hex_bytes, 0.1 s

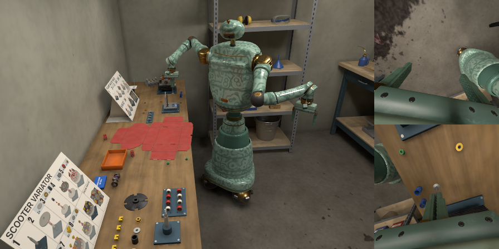R -153 721 2131, -1 100 -2, -100 -1 7, 3. L 681 749 1440, 0 100 0, -76 0 65, 110. Base. Camera 832, -2 46 89, 100 4 0

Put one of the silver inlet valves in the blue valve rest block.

8D77E777080A8067E5FFF800800800800800800000800800800
